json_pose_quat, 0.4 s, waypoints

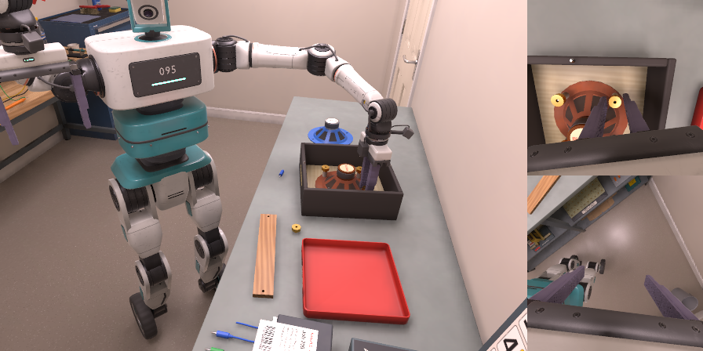R 297 -325 360, 0 0 -100, 0 -100 0, 128. L 551 437 56, 0 0 -100, 88 -48 0, 34. Base. Camera 1123 -366 717, -68 49 -55, 57 82 2
{"right": {"position": [0.297, -0.325, 0.360], "rotation": [0.000, 1.000, -0.001, 0.000], "gripper": 0.128}, "left": {"position": [0.551, 0.437, 0.056], "rotation": [0.001, 0.861, 0.509, 0.002], "gripper": 0.034}, "base": [0.000, 0.000, 0.000]}

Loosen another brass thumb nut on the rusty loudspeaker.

{"right": {"position": [0.297, -0.324, 0.360]}, "left": {"position": [0.551, 0.438, 0.056], "rotation": [0.002, 0.986, 0.168, 0.001], "gripper": 0.013}}
